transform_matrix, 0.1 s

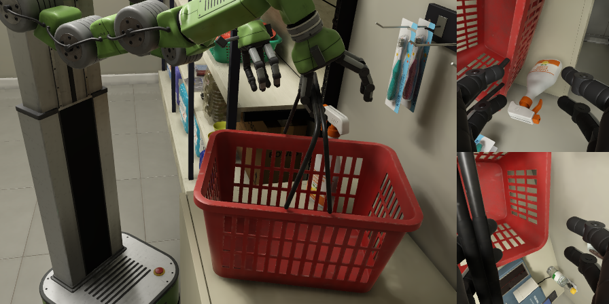R 803 -58 1269, 49 25 -83, 74 38 55, 72, tips 18 -45 147, 18 44 147, -18 44 147, -18 -44 147. L 570 70 1205, 44 -12 -89, -63 66 -40, 59, tips 18 37 147, 18 -38 146, -18 -38 147, -18 37 147. Camera 1014 -824 1604, -44 73 -52, 84 54 5
right matrix: -0.453 0.742 0.494 0.803 0.891 0.379 0.249 -0.058 -0.002 0.553 -0.833 1.269; gripper: 0.072; thumb: 0.018 -0.045 0.147; index: 0.018 0.044 0.147; middle: -0.018 0.044 0.147; ring: -0.018 -0.044 0.147
left matrix: -0.637 -0.633 0.440 0.570 -0.740 0.662 -0.118 0.070 -0.216 -0.401 -0.890 1.205; gripper: 0.059; thumb: 0.018 0.037 0.147; index: 0.018 -0.038 0.146; middle: -0.018 -0.038 0.147; ring: -0.018 0.037 0.147

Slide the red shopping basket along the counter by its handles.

right matrix: -0.453 0.741 0.495 0.794 0.892 0.378 0.249 -0.063 -0.002 0.555 -0.832 1.268; gripper: 0.073; thumb: 0.018 -0.044 0.147
left matrix: -0.637 -0.633 0.440 0.570 -0.740 0.662 -0.118 0.070 -0.217 -0.400 -0.890 1.205; index: 0.018 -0.038 0.147; middle: -0.018 -0.037 0.147; ring: -0.018 0.038 0.147
